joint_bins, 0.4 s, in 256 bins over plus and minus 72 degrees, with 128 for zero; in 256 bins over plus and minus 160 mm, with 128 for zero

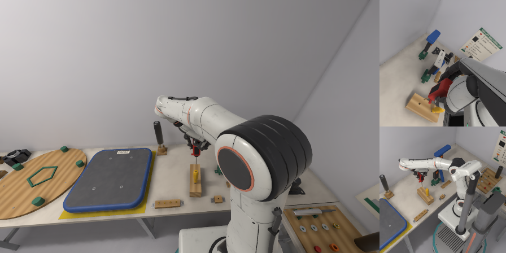R joints -26 9 103 -67 110 91, 509 80 1047, -1 -1 -100, -8 -100 1, 35, tips 20 38 176, 33 94 178, 9 95 178, -15 61 80, -31 60 72. Torso joints 486. Base. Camera 28 152 1565, 78 -5 -62, -7 -100 0

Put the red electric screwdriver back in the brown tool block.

127 131 130 131 124 135 38 128 128 128 128 128 128 128 128 128 128 128 128 128 128 128 128 128 128 128
